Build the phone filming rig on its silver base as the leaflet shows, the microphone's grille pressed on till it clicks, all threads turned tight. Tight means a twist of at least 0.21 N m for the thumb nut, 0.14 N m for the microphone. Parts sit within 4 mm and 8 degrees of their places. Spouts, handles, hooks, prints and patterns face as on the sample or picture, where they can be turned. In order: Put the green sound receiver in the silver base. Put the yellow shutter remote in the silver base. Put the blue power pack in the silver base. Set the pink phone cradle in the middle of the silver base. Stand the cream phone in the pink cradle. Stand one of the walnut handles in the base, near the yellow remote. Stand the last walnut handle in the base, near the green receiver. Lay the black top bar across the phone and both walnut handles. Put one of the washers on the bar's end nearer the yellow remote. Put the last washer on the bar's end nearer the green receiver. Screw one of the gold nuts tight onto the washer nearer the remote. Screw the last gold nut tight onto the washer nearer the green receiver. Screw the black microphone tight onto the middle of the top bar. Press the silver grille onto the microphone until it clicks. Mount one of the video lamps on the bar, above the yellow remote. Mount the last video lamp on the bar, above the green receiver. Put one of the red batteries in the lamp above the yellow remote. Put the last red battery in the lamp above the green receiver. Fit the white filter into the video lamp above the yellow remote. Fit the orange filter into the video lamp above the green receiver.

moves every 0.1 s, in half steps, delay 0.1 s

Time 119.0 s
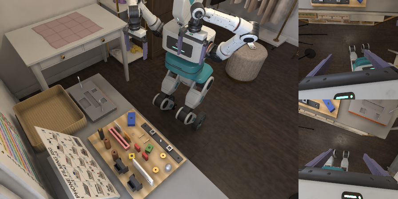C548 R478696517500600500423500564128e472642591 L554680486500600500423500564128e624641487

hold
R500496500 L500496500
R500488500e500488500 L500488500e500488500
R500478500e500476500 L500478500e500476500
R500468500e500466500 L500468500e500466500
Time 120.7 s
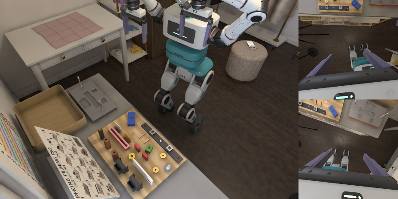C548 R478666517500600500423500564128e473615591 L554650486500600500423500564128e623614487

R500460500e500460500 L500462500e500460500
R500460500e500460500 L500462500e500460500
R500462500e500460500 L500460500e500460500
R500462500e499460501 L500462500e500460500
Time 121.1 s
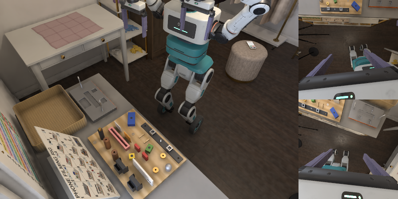C548 R478656517500600500423500564128e473603591 L554640486500600500423500564128e623602487

R500462500e499460501 L500462500e500460500
R500466500e499460501 L500466500e501462499
R500476500e497464503 L500474500e503466497
R500486500e499480501 L500488500e503480497
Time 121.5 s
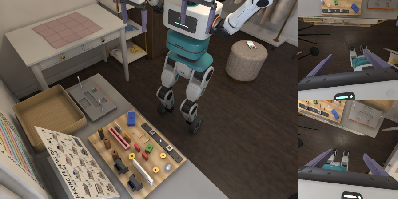C548 R478649517500600500423500564128e472595591 L554633486500600500423500564128e624594487

hold
hold
hold
hold
L500498500
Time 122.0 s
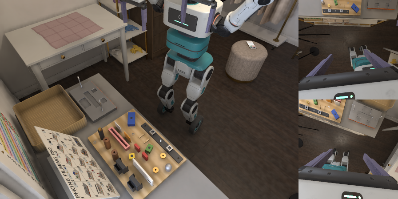C548 R478648517500600500423500564128e472594591 L554633486500600500423500564128e624593487

B500500504
B500500512
B500500520
R501500499 B500500528
B500500536
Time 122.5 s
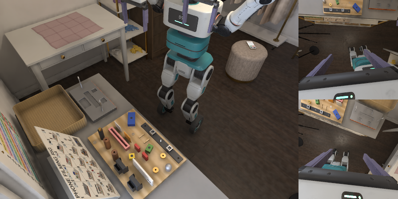C548 R481648513500600500420500560128e472594586 L558633485500600500420500560128e629593490

R501500499 B500500544
L503500500 B500500551
B500500557
B500500563
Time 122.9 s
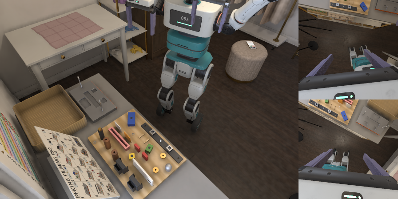C548 R491648501500600500413500548128e472594570 L571633484500600500412500548128e642593500

B500500568
B500500572
R501500499 B500500575
B500500578
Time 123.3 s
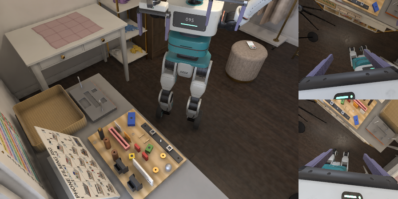C548 R509648486500600500404500529128e476594549 L591633486500600500404500529128e657594517

B500500580
B500500581
L501498501 B500500581
B500500580
